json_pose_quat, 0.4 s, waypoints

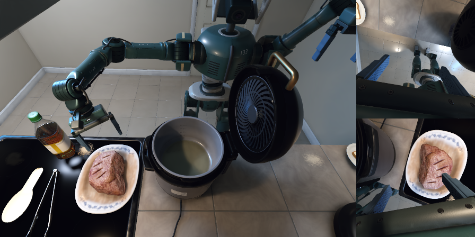R 503 -507 1153, 20 28 -94, 50 -85 -14, 110. L 386 229 1436, 0 0 -100, 0 -100 0, 110. Camera 855 -252 1684, -65 3 -76, 0 100 3
{"right": {"position": [0.503, -0.507, 1.153], "rotation": [0.111, -0.953, -0.248, -0.133], "gripper": 0.110}, "left": {"position": [0.386, 0.229, 1.436], "rotation": [0.000, 1.000, 0.000, 0.001], "gripper": 0.110}}

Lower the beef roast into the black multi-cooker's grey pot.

{"right": {"position": [0.526, -0.561, 1.099], "rotation": [0.166, -0.978, 0.001, -0.123]}}
